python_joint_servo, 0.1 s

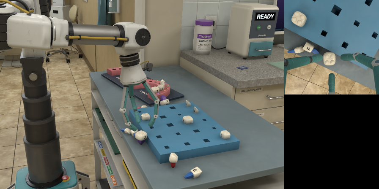R joints 95 106 -101 118 -102 76 -76, 335 -504 79, 15 -9 -98, -1 -100 9, 48, tips 0 -30 199, 26 15 199, -26 15 199. Torso joints 363. Base. Camera 66 -1328 527, 29 88 -37, 95 -31 2
arm.servo_j([1.657, 1.850, -1.764, 2.061, -1.780, 1.325, -1.324])
arm.gripper.move(0.048)
arm.move_thumb(0.000, -0.030, 0.199)
arm.move_index(0.026, 0.015, 0.199)
arm.move_middle(-0.026, 0.015, 0.199)
torso.move(0.363)
base.move(0.000, 0.000, 0.000)

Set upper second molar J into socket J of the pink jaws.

arm.servo_j([1.653, 1.843, -1.769, 2.055, -1.781, 1.324, -1.322])
arm.gripper.move(0.047)
arm.move_index(0.026, 0.016, 0.199)
